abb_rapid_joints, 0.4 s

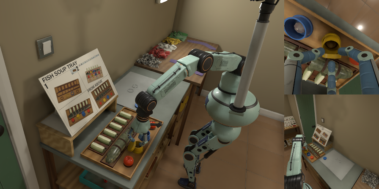R joints -59 67 48 -9 60 -25, 338 594 83, 5 0 -100, 2 100 0, 32, tips 0 -26 145, 22 12 145, -19 11 143. Torso joints 291. Base. Camera 95 1321 885, 27 -78 -56, -91 -40 11
MoveAbsJ [-59.5,67.1,48.1,-9.4,60.1,-24.9], vmax, fine, tool0;
g_MoveTo 32.1;
Set_thumb [0.0,-25.7,144.7];
Set_index [21.8,12.0,144.8];
Set_middle [-18.5,10.9,143.3];
Set_torso [291.2];
Set_base [0.0,0.0,0.0];

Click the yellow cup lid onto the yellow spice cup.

MoveAbsJ [-59.2,67.4,46.8,-8.7,60.8,-25.6], vmax, fine, tool0;
g_MoveTo 45.0;
Set_thumb [0.0,-30.7,146.7];
Set_index [26.8,15.0,146.8];
Set_middle [-26.5,14.9,146.3];
Set_base [0.0,0.2,0.0];
